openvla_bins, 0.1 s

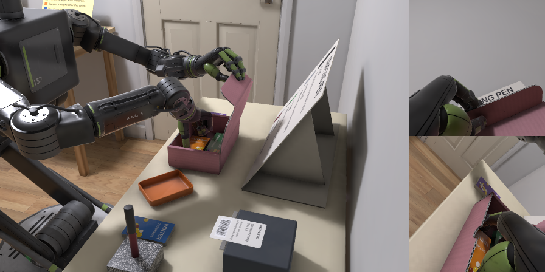R -26 23 1065, 16 87 46, 30 -49 82, 96, tips 15 -12 123, 23 105 124, 6 108 125, -10 40 66, -21 39 60. L 84 -147 973, 66 65 -38, -38 73 57, 0, tips 16 -40 123, 23 -54 126, 5 -52 125, -10 -42 58, -22 -41 53. Base. Camera 561, -2 -87 -49

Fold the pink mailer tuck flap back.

128 128 128 128 128 128 255 128 128 128 128 128 128 128 128 128 128 128 128 128 128 128 128 131 130 125 133 118 0 128 127 127 128 128 128 128 128 128 128 128 127 128 128 127 128 128 128
